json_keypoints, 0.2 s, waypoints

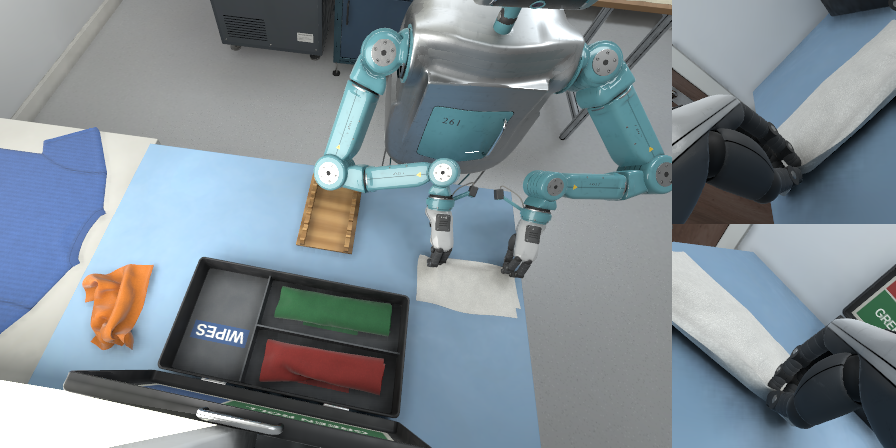R 453 -61 873, 24 -1 -97, 97 -2 24, 0, tips 16 43 122, 21 56 124, 4 56 123. L 465 125 872, 24 -3 -97, -96 13 -24, 0, tips 16 -43 123, 21 -55 125, 4 -53 123. Base. Camera 801 -317 1683, -46 0 -89, -6 100 3
{"right": {"points": [424.7, -60.1, 989.5, 443.6, -60.5, 870.6, 463.0, -60.9, 875.3], "thumb": [15.5, 43.1, 122.2], "index": [21.1, 55.6, 124.1], "middle": [4.1, 55.5, 123.2]}, "left": {"points": [436.5, 129.0, 988.6, 455.7, 126.4, 869.8, 474.9, 123.9, 874.6], "thumb": [15.7, -42.7, 122.7], "index": [21.3, -54.9, 124.7], "middle": [4.2, -53.2, 123.2]}, "base": [0.0, 0.0, 0.000]}

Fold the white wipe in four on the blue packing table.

{"right": {"points": [416.6, -59.4, 986.9, 435.4, -59.8, 868.0, 454.9, -60.3, 872.7], "thumb": [16.7, 55.6, 117.3], "index": [19.9, 46.4, 120.7], "middle": [4.2, 54.6, 122.9]}, "left": {"points": [429.3, 129.4, 986.1, 448.2, 126.9, 867.2, 467.5, 124.4, 872.0], "thumb": [17.2, -56.5, 116.7], "index": [20.3, -43.9, 120.3], "middle": [4.3, -51.4, 122.2]}}
